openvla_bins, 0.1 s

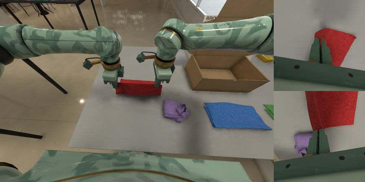R 95 -33 435, -1 57 82, -2 -82 57, 3. L -106 -28 451, -7 57 82, 6 -82 57, 2. Base. Head 3 56. Camera 476, 0 -56 -83

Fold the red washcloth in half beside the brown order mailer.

129 125 132 125 128 128 0 128 125 132 125 130 127 0 128 128 128 128 128
